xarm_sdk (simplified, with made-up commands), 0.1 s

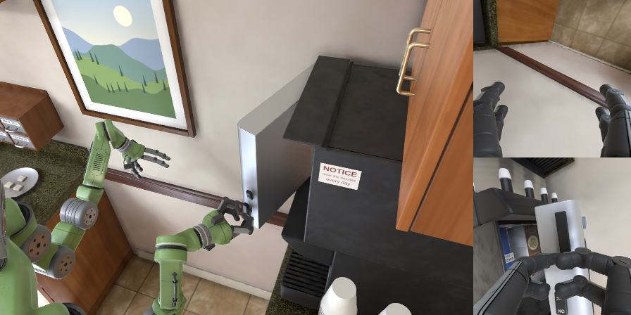R 627 -189 1407, 98 -2 -22, 5 99 12, 0, tips 0 5 145, 18 11 108, -18 11 108, -18 -11 108. L 580 384 1192, 43 -22 -87, -63 62 -47, 126, tips 18 74 147, 18 -74 147, -18 -74 147, -18 74 147. Camera 226 -719 2267, 42 59 -69, 78 -62 -6
right.set_servo_cartesian([627.1, -189.1, 1407.5, 151.4, 75.5, 149.3])
right.set_gripper_position(0)
right.move_thumb(0.0, 5.2, 144.6)
right.move_index(18.4, 11.1, 108.5)
right.move_middle(-18.4, 11.2, 108.2)
right.move_ring(-18.4, -11.2, 108.2)
left.set_servo_cartesian([580.3, 384.3, 1192.4, -151.8, 7.4, -130.7])
left.set_gripper_position(850)
left.move_thumb(18.4, 74.0, 146.6)
left.move_index(18.4, -74.1, 146.5)
left.move_middle(-18.4, -74.1, 146.5)
left.move_ring(-18.4, 74.1, 146.5)

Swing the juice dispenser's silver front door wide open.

right.set_servo_cartesian([615.3, -143.2, 1407.0, 136.5, 73.5, 133.4])
right.move_thumb(1.0, 4.8, 144.7)
right.move_index(18.4, 11.5, 108.5)
right.move_middle(-18.4, 11.1, 108.0)
right.move_ring(-18.4, -11.1, 108.0)
left.set_servo_cartesian([579.7, 384.5, 1192.3, -151.8, 7.4, -130.7])
